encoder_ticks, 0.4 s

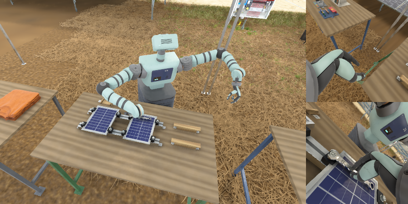R joints 78 79 -72 106 -88 111 39, 382 -267 75, -3 -3 -100, -84 54 1, 9, tips 13 28 104, 18 50 106, 3 50 106. L joints 96 106 -88 101 -83 59 -122, 520 398 191, 13 -72 -68, -67 -57 47, 15, tips 13 -20 104, 13 -59 105, 5 -37 62. Torso joints 206. Base. Camera 1123 -430 966, -68 24 -70, 31 95 3
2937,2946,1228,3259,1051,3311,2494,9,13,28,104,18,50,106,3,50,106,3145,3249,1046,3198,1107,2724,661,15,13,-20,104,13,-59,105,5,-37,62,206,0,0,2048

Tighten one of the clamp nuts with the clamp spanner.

2926,2953,1237,3245,1067,3294,2524,0,15,39,101,17,40,102,3,44,103,3145,3248,1046,3198,1106,2724,662,15,13,-20,104,13,-59,105,5,-37,61,206,0,0,2048
